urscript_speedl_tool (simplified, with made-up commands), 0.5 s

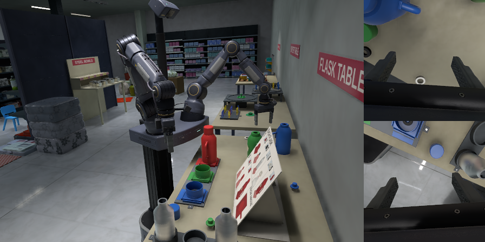R -77 382 897, 0 100 0, 20 0 -98, 90. L 489 504 1455, -1 100 0, -97 -1 -25, 92. Base. Camera 690, -2 30 95, 100 6 0

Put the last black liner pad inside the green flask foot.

right: speedl(in_tool([0.000, 0.000, 0.000, 0.00, 0.00, 0.00]), a=5)
right: rq_move(47)
left: speedl(in_tool([-0.087, -0.207, 0.095, -0.01, 0.00, -0.02]), a=5)
left: rq_move(41)
set_base([0.000, 0.000, 0.000])
